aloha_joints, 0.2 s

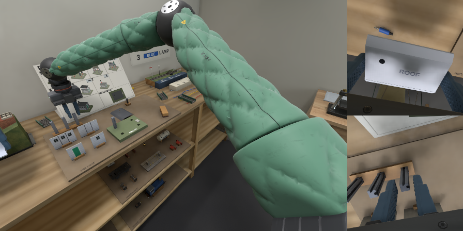R joints 114 10 -123 77 -59 69 37, 884 70 80, 0 0 -100, 30 -95 0, 25. L joints 100 60 -88 119 -71 99 -101, 628 274 160, -16 -5 -99, 31 -95 0, 105. Torso joints 503. Camera 140 -39 481, 72 -41 -56, -49 -87 1
[1.740, 1.042, -1.529, 2.075, -1.245, 1.725, -1.763, 0.96, 1.983, 0.169, -2.147, 1.342, -1.038, 1.211, 0.654, 0.22, 0.503]

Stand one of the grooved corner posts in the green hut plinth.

[1.740, 1.043, -1.529, 2.075, -1.245, 1.725, -1.763, 0.87, 1.977, 0.169, -2.149, 1.342, -1.042, 1.206, 0.655, 0.22, 0.504]
